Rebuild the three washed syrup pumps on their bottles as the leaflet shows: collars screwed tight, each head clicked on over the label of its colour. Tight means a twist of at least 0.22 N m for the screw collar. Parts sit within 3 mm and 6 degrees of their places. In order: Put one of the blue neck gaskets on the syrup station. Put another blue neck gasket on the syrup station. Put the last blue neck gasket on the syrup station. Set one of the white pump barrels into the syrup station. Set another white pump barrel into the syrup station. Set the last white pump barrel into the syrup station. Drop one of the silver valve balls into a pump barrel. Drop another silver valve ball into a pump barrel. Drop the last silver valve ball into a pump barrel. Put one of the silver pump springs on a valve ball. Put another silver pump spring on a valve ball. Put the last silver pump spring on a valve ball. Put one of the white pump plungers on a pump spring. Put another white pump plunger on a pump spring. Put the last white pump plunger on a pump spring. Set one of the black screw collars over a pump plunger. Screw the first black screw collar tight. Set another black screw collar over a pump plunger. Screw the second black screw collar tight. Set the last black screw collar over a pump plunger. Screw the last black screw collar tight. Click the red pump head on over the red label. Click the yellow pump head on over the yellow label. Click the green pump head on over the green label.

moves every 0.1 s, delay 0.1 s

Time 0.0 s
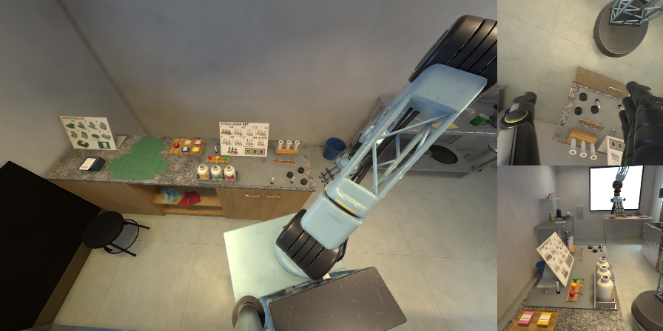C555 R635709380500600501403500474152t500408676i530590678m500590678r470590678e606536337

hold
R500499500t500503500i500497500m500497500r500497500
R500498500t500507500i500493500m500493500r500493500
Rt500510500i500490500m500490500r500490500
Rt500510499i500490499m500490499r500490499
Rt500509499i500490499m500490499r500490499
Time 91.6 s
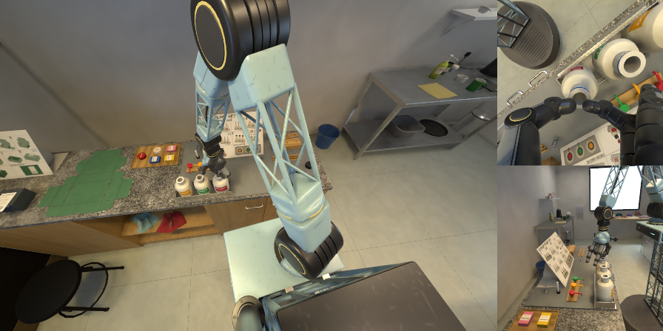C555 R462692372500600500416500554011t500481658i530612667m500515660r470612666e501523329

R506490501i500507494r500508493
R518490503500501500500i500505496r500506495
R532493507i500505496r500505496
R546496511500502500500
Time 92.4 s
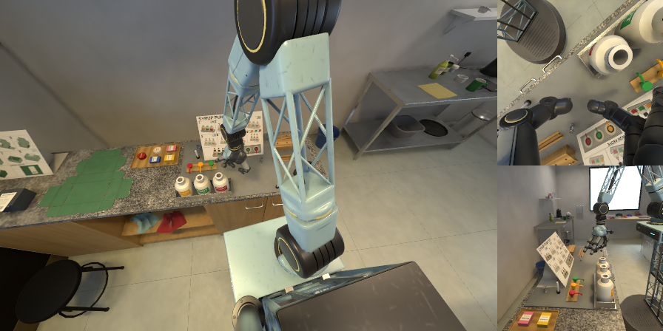C555 R490688380499600501417499556023t500475658i530624658m500522660r470624657e516518330

R559500524500502500500
R557501527500502499500
R556502530500502499500e523505515
R554502533500502499500
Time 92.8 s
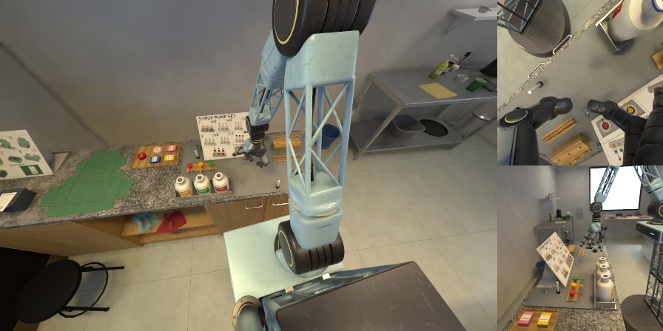C555 R515688391499600500419499559023t500475658i530625657m500522660r470625657e530518335

R553502536500502500500
R551503539500502500500
R549504541500502499500
R545505543500502499500
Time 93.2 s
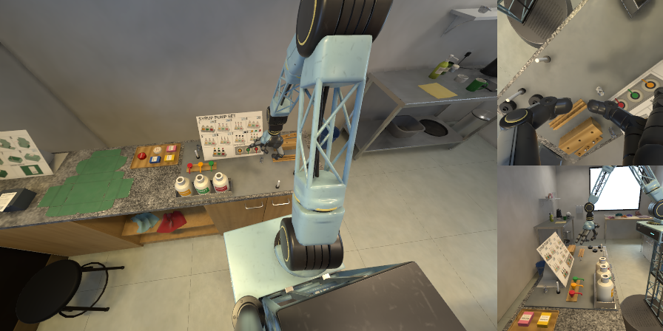C555 R536689407499600500421499561023t500475658i530625657m500522660r470625657e541522343

R543506545501502500500
R542506548501502500500
R540507550501502499500
R535508552501502499500
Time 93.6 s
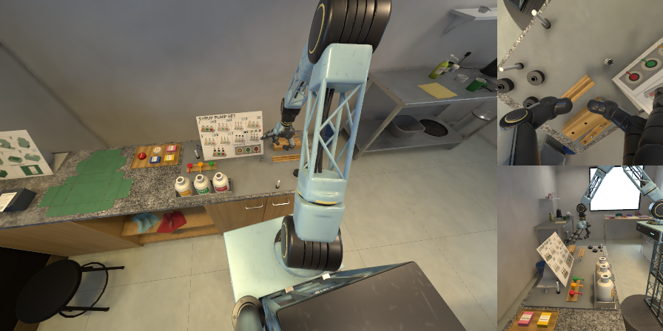C555 R555691426499600500422500563023t500475658i530625657m500522660r470625657e551530354

R532509553
R531510555501502500500
R529512556501502500500
R525514557501502500500
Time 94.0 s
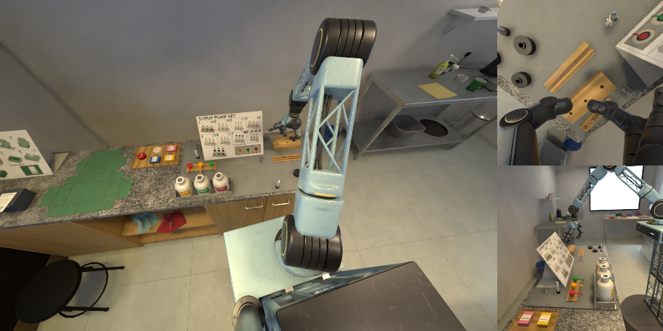C555 R569695449499600500424500565023t500475658i530625657m500522660r470625657e559542366

R522515557
R520518557501502499500
R518521555
R513525549502502500500
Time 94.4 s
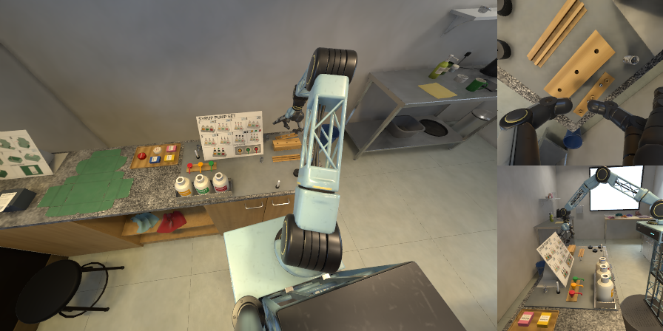C555 R578702473500600499426500567023t500475658i530625657m500522660r470625657e564561380

R509528540502502500500
R505529525
R501528514
R499521505
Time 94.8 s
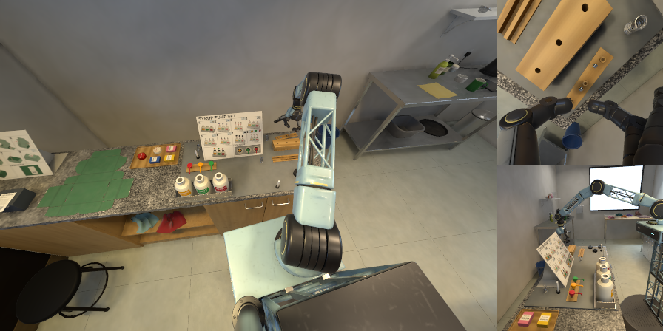C555 R582714487499600499427500568023t500475658i530625657m500522660r470625657e567583389

R498513501
R499506500
R500502500
hold
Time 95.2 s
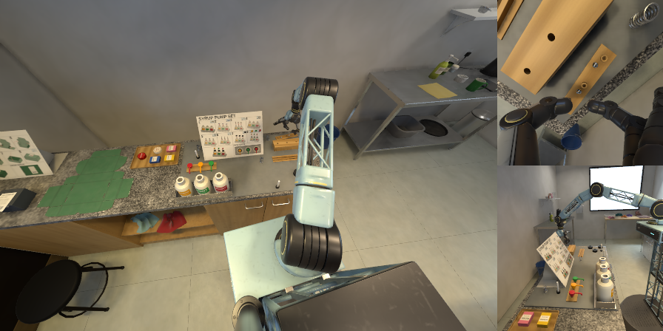C555 R582719488500600500427499568023t500475658i530625657m500522660r470625657e567588392

hold
hold
R500503500
R501508500
R501516500
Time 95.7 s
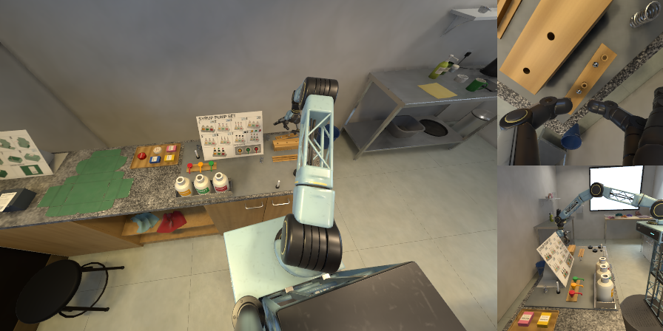C555 R582719488500600501427499568023t500475658i530625657m500522660r470625657e567588392

R501521500
R500522500
R500519500
R500514500
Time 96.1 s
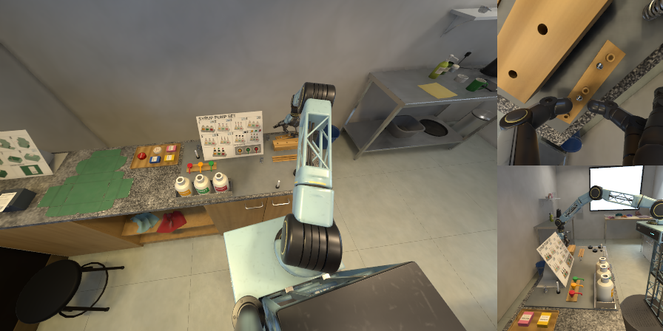C555 R582728488499600500427499568023t500475658i530625657m500522660r470625657e567593393

R500508500
R500504500
hold
hold
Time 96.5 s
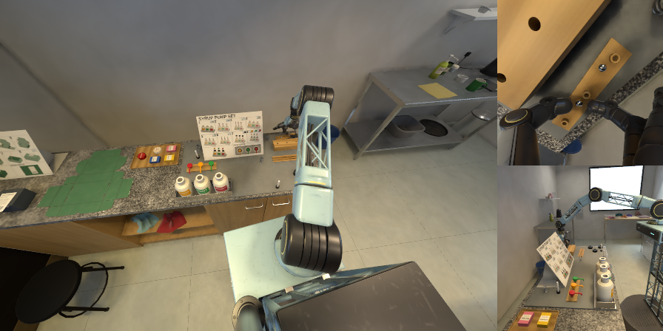C555 R582731488500600501427499568023t500475658i530625657m500522660r470625657e568597394

hold
Rt500501500m500499500
Rt500504500m500496500
Rt500505500m500495500
Rt500505500m500495500
Rt500504500m500495500
Rt500503500m500495500
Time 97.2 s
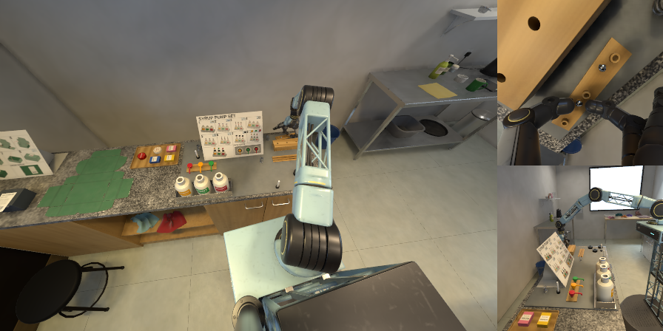C555 R582731488500600501427499568015t500479658i530625657m500518660r470625657e568596394

Rt500503500m500495500
Rt500504500m500495500
Rt500500499m500498499
Rt500501498i500495504m500496497r500495504
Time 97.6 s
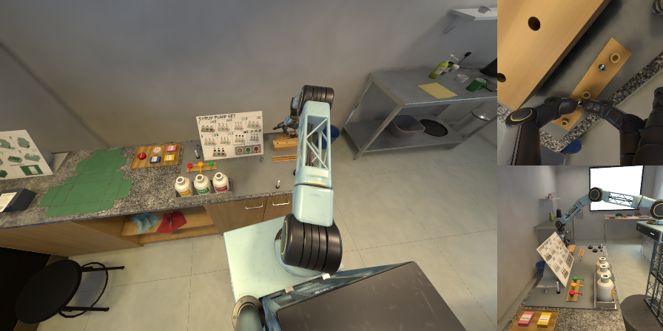C555 R582731489500600501427499568008t500482659i530625657m500513661r470625657e568596394

Rt500501497i500493506m500495496r500493506
R500497500t500504498i500493506m500494497r500493506
R500491500i500492506m500495498r500492506
R500482496i500492506r500492506
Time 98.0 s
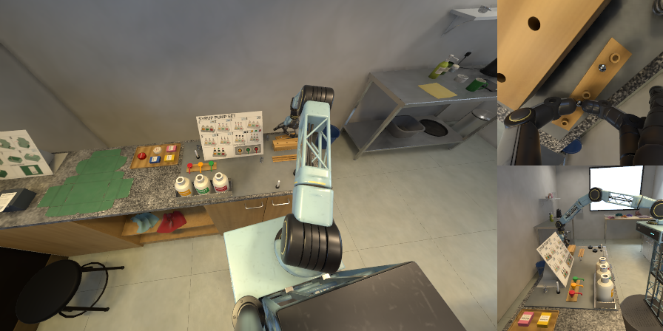C555 R582731488500600501427499568007t500482657i530619662m500512659r470619662e568596394

R499473490i500492506r500492506e495472493
R497467479i500492505r500492505
R494466466i500492505r500492505
R492468456
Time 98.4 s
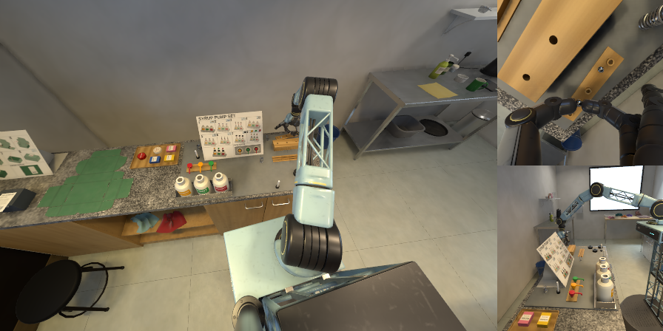C555 R582721484500600501427499568007t500482658i530610668m500512660r470610668e566585390

R491471450i500494503r500494503
R488475447
R486478446i500496502r500496502
R484480446
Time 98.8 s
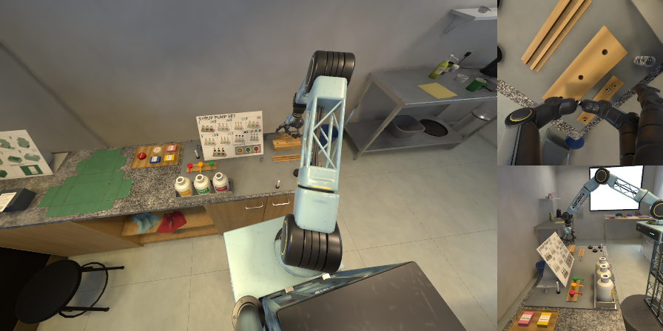C555 R578709464500600502427499568007t500482658i530602673m500512660r470602673e564561379

R482482446498501500500
R480483446
R478484447
R475485448
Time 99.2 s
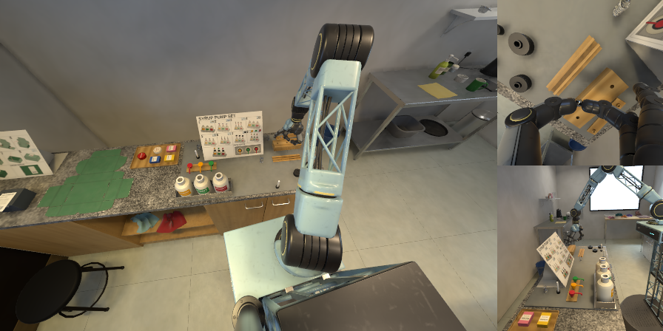C555 R571701441500600501428499569007t500482658i530600674m500512660r470600674e560543367

R473486450
R470486451
R468487452
R465487454
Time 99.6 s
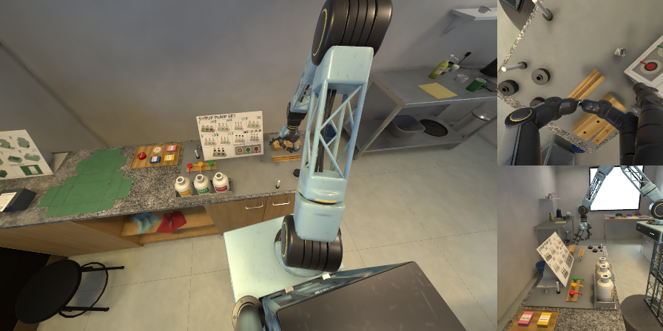C555 R560695420500600501428499569007t500482658i530600674m500512660r470600674e553530354

R462488457
R459489459
R457489461
R455490464
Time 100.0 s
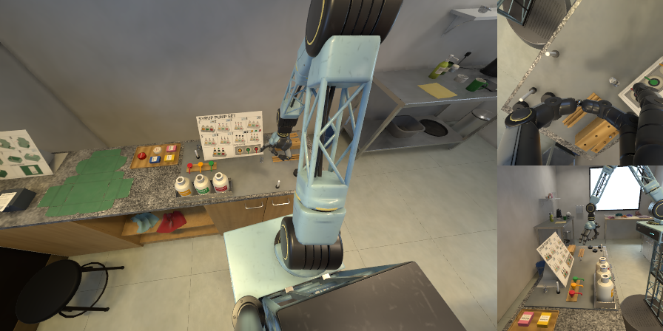C555 R544690401500600501428499569007t500482658i530600674m500512660r470600674e545521342

R452490468
R450491471
R448492474
R447493477
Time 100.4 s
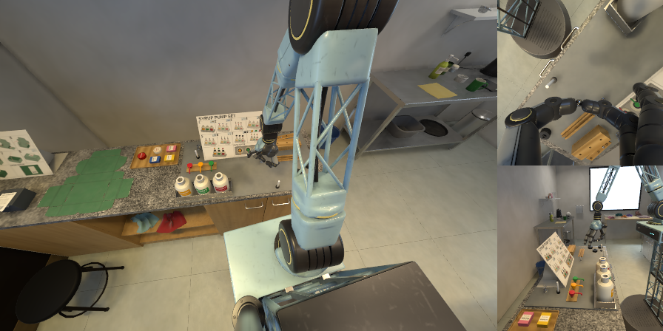C555 R524686387500600501428500569007t500482658i530600674m500512660r470600674e534515332

R445493480
R444493483
R444494486
R443495489
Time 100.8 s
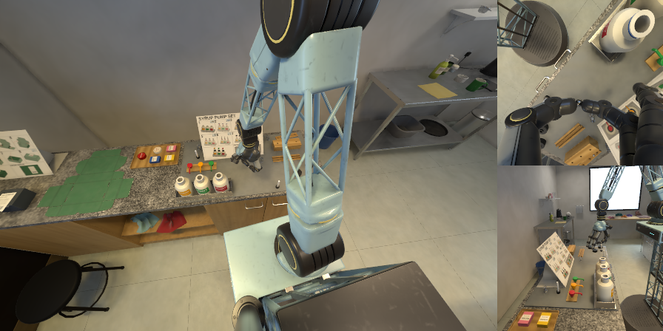C555 R501683378500600500428500569007t500482658i530600674m500512660r470600674e524513325

R442496491e472504492
R441496493500501501500e472505494
R441496495
R442497498
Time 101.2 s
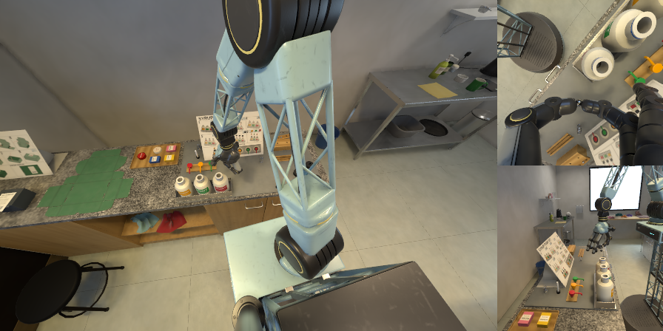C555 R476680374500600500428500570007t500482658i530600674m500512660r470600674e512515321

R443498501
R446499502
R451500502
R460503503
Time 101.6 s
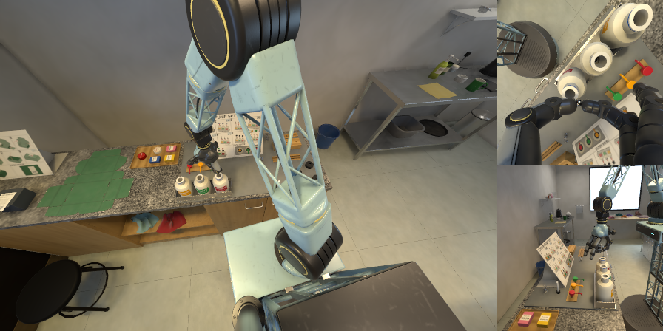C555 R452680374500600500428500570007t500482658i530600674m500512660r470600674e501519322

R470506503
R483509502
R493510501
R500507500
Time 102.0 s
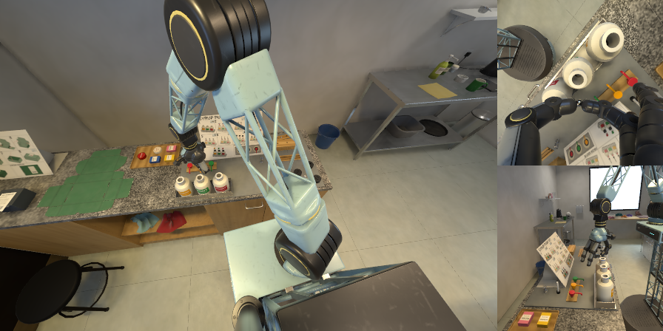C555 R439682374500600500428500570007t500482658i530600674m500512660r470600674e493524324

R501503500
hold
hold
R499501497
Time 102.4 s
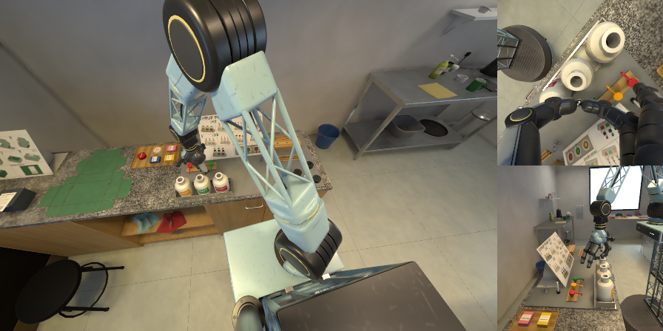C555 R439684375499600500428500570007t500482658i530600674m500512660r470600674e492525325

R496504493
R494509489
R494513488
R496515491
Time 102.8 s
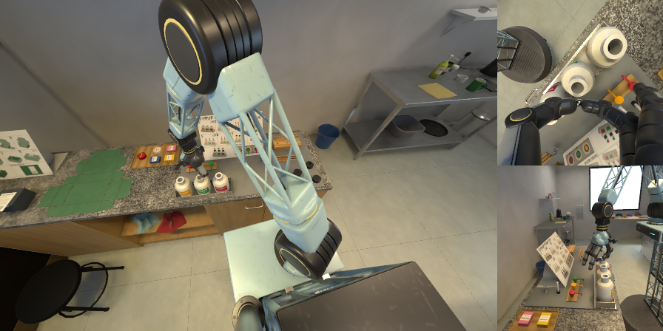C555 R437687371499600500428500570007t500482658i530600674m500512660r470600674e491525325

R498514495
R499511498
R500508499
hold
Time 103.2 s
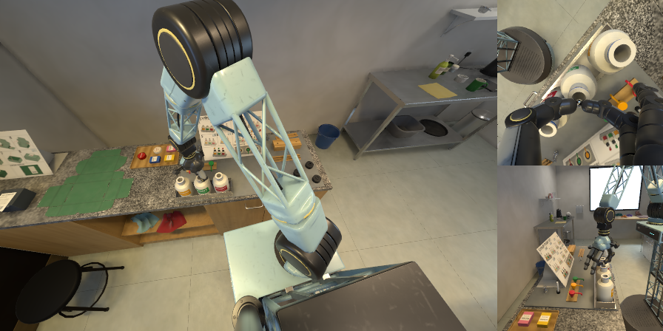C555 R436692369500600500428500570007t500482658i530600674m500512660r470600674e487528326

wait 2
R500500500
Rt500502499m500496498
Rt500501500m500499500
R500498500t500499500m500501500
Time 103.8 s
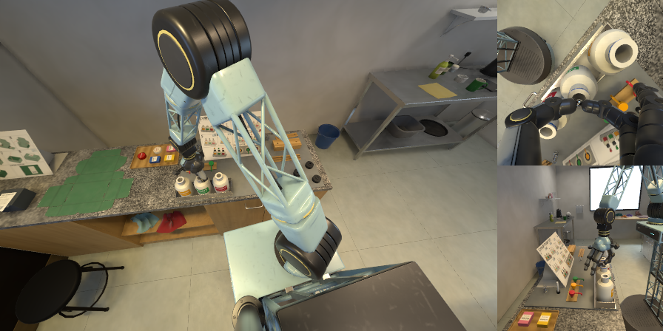C555 R436693369499600500428500570007t500482658i530600674m500512660r470600674e487529326

hold
R500498500t500499500
R501498500t500498500m500501500
R501497500t500496500m500503500
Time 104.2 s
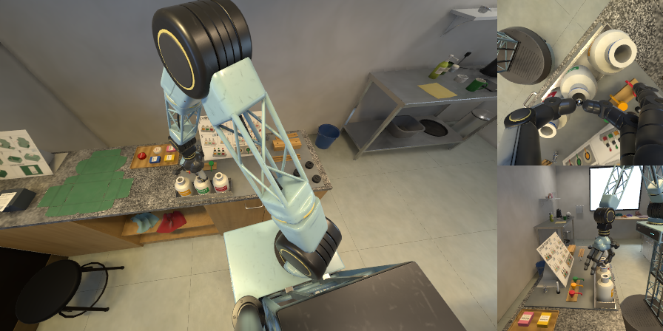C555 R436692369499600500428500570009t500481658i530600674m500514660r470600674e487528326

R502494500t500493500i500508496m500508500r500508496
R504492501500501499500t500495500i500515491r500515491
R516493503500506499500i500516490r500516490
R530496505500511500500i500514489r500514490
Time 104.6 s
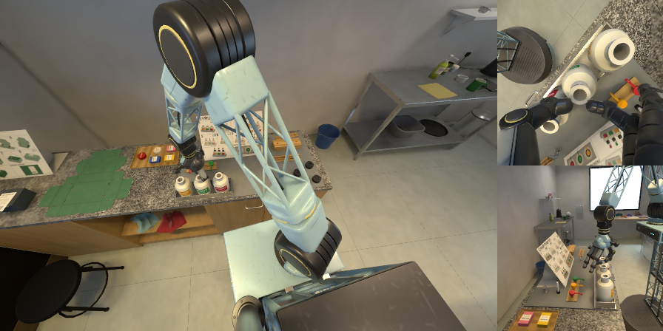C555 R437690370500600500429500571021t500476658i530610668m500520660r470610668e488527325

R544498508500514500500i500511491r500511491
R553499511500516500500
R556501513500516500500t500501500i500505496
R557502515500516500500t500501500r500502498
